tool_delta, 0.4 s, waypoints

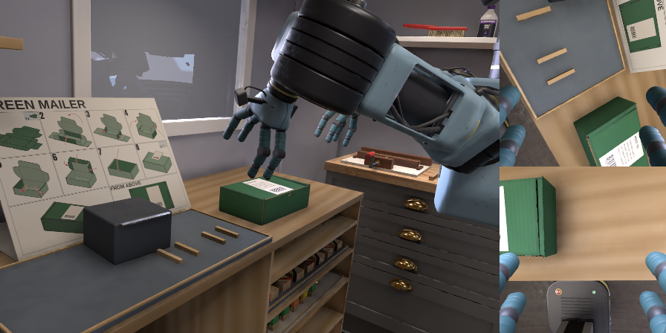R 249 150 1115, -32 95 4, 61 17 78, 100, tips 19 -58 131, 19 58 131, -19 58 131, -19 -58 131. L 8 145 758, -38 88 29, -47 -45 76, 99, tips 19 58 131, 19 -57 131, -19 -58 131, -19 58 131. Base. Camera 1226, 2 22 97, 100 -8 0

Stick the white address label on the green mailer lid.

done
